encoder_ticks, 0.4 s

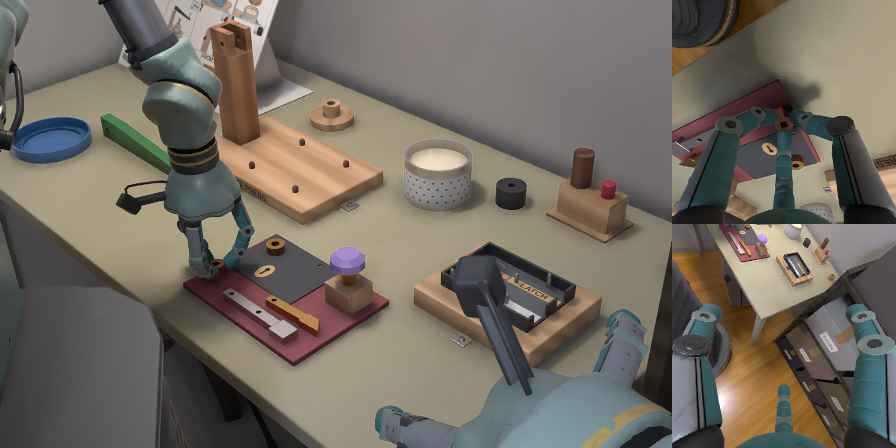R joints 60 46 -31 126 -113 98 -118, 429 -105 1062, 19 74 -65, 95 -30 -6, 142, tips 0 -82 147, 71 41 147, -71 41 147. L joints -20 114 -43 118 -110 25 157, 230 535 762, 5 0 -100, -64 77 -3, 16, tips 0 16 146, 14 -8 146, -15 -8 146. Torso joints 317. Base. Camera 285 -449 1448, 9 83 -55, 99 -13 -4
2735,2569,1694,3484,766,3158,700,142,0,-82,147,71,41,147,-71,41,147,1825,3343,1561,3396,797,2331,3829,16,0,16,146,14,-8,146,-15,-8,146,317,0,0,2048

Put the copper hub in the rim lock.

2736,2569,1694,3484,766,3159,700,142,0,-82,147,71,41,147,-71,41,147,1931,3305,1513,3397,788,2411,3769,2,0,6,141,2,-1,139,-2,-1,139,316,0,0,2048
